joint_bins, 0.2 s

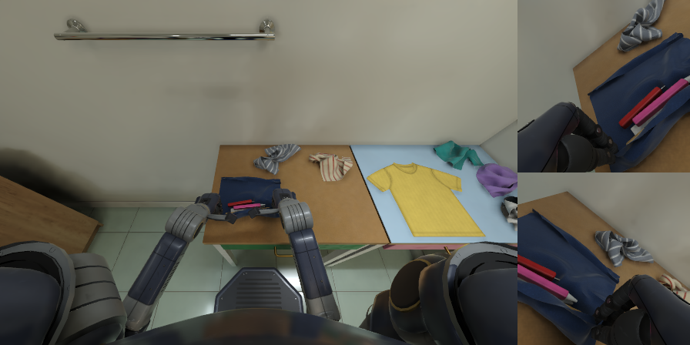R joints 40 -21 -61 118 -26 -70 14, 373 -66 839, 1 3 -100, 100 1 1, 0, tips 15 39 126, 25 51 126, 6 49 127, -10 43 56, -22 42 51. L joints -47 -22 26 125 -4 -70 27, 357 153 835, 0 -4 -100, -100 0 0, 0, tips 16 -43 126, 25 -50 126, 7 -48 126, -10 -43 56, -22 -42 51. Torso joints 597. Base. Head 0 54. Camera 104 1 1448, 58 0 -81, 0 -100 0

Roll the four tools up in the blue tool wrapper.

118 116 139 134 123 136 124 0 128 128 128 128 128 128 128 128 128 128 128 128 128 128 128 129 118 121 134 123 133 136 0 128 128 128 128 128 128 128 128 128 128 128 128 128 128 128 128 128 128 128 128 128
